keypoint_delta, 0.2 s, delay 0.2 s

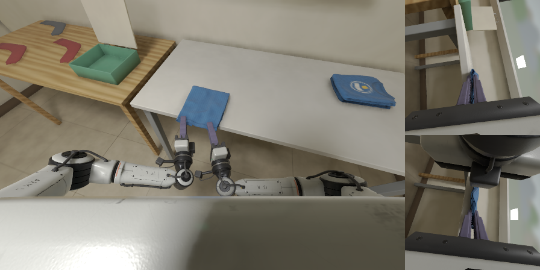R 32 480 346, -19 0 98, 0 -100 0, 7. L -84 479 378, -7 0 100, 0 -100 0, 7. Base. Head 0 58. Camera 1268, 0 85 53, 100 0 0

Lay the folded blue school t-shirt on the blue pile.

R500486501500506499500515501 L500484500500517501500508499 B500500500
